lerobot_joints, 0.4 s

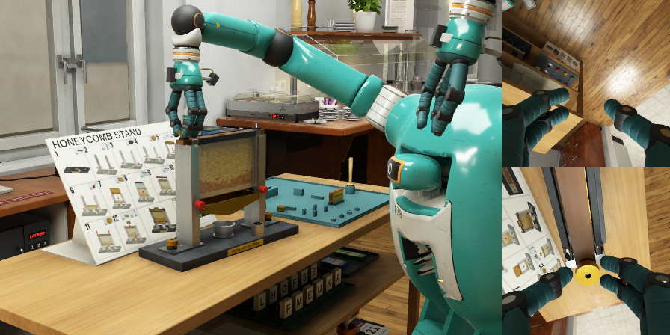R joints 126 67 -98 70 -61 91 102, 557 -279 288, 9 10 -99, -28 96 7, 29, tips 0 -23 145, 12 23 146, -12 23 147. L joints 113 97 -56 109 -63 106 110, 377 324 364, 26 -10 -96, 44 90 3, 38, tips 0 28 146, 12 -27 146, -12 -27 147. Torso joints 469. Base. Camera 1003 1061 480, -41 -89 -19, -91 41 0
{"right_j1.pos": 126.3, "right_j2.pos": 67.3, "right_j3.pos": -98.2, "right_j4.pos": 70.4, "right_j5.pos": -60.7, "right_j6.pos": 91.1, "right_j7.pos": 101.6, "right_grip.pos": 23, "right_thumb_x.pos": 0.0, "right_thumb_y.pos": -23.4, "right_thumb_z.pos": 145.1, "right_index_x.pos": 11.5, "right_index_y.pos": 23.2, "right_index_z.pos": 146.4, "right_middle_x.pos": -11.5, "right_middle_y.pos": 22.5, "right_middle_z.pos": 146.6, "left_j1.pos": 112.6, "left_j2.pos": 97.3, "left_j3.pos": -55.5, "left_j4.pos": 108.8, "left_j5.pos": -62.7, "left_j6.pos": 105.6, "left_j7.pos": 109.9, "left_grip.pos": 30, "left_thumb_x.pos": 0.0, "left_thumb_y.pos": 28.3, "left_thumb_z.pos": 145.7, "left_index_x.pos": 11.5, "left_index_y.pos": -26.8, "left_index_z.pos": 146.5, "left_middle_x.pos": -11.5, "left_middle_y.pos": -26.6, "left_middle_z.pos": 146.7, "t1.pos": 469.1, "forward.pos": 0.0, "left.pos": 0.0, "turn_left.pos": 0.0}

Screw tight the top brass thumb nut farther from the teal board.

{"right_j1.pos": 124.9, "right_j2.pos": 67.4, "right_j3.pos": -95.7, "right_j4.pos": 70.4, "right_j5.pos": -62.1, "right_j6.pos": 91.9, "right_j7.pos": 85.0, "right_grip.pos": 4, "right_thumb_x.pos": 0.0, "right_thumb_y.pos": -18.1, "right_thumb_z.pos": 145.2, "right_index_x.pos": 11.5, "right_index_y.pos": 16.2, "right_index_z.pos": 146.7, "right_middle_x.pos": -11.5, "right_middle_y.pos": 16.0, "right_middle_z.pos": 146.7, "left_j1.pos": 112.6, "left_j2.pos": 97.2, "left_j3.pos": -55.5, "left_j4.pos": 108.8, "left_j5.pos": -62.7, "left_j6.pos": 105.6, "left_j7.pos": 109.9, "left_grip.pos": 30, "left_thumb_x.pos": 0.0, "left_thumb_y.pos": 28.4, "left_thumb_z.pos": 145.7, "left_index_x.pos": 11.5, "left_index_y.pos": -26.9, "left_index_z.pos": 146.4, "left_middle_x.pos": -11.5, "left_middle_y.pos": -26.6, "left_middle_z.pos": 146.9, "t1.pos": 469.1, "forward.pos": -0.1, "left.pos": 0.0, "turn_left.pos": 0.0}
